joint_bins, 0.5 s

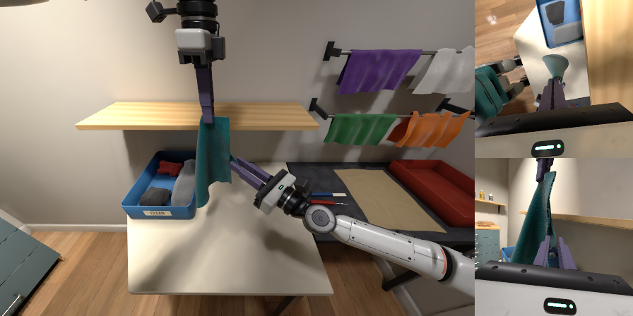R joints 44 46 -71 114 118 18 117, 534 0 261, 67 73 11, 74 -67 0, 20. L joints 130 2 -122 46 -41 101 122, 527 69 417, -4 0 -100, 99 -10 -4, 3. Torso joints 394. Base. Head 0 38. Camera 156 0 576, 79 0 -61, 0 -100 0

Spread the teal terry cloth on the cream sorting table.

129 128 128 128 129 128 127 24 128 128 128 128 128 128 128 3 128 128 128 128 128 128
